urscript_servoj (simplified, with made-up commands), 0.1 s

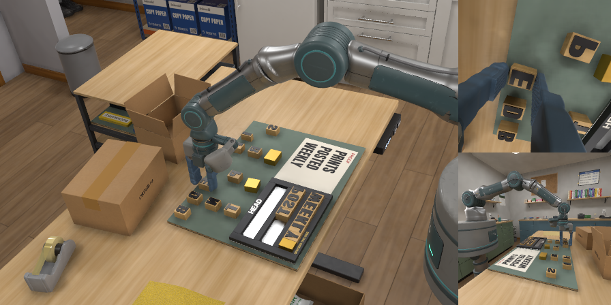R joints 12 70 57 0 52 -85, 736 -152 29, 1 0 -100, -95 30 -1, 40. Torso joints 253. Base. Camera 362 856 982, 23 -75 -62, -97 -21 -10
servoj([0.2131, 1.2269, 1.0022, 0.0041, 0.9022, -1.4810])
rq_move(142)
set_torso([0.253])
set_base([0.000, 0.000, 0.0000])

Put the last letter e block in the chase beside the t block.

servoj([0.2132, 1.2268, 1.0011, 0.0044, 0.9040, -1.4813])
rq_move(174)
set_base([0.000, 0.000, -0.0001])
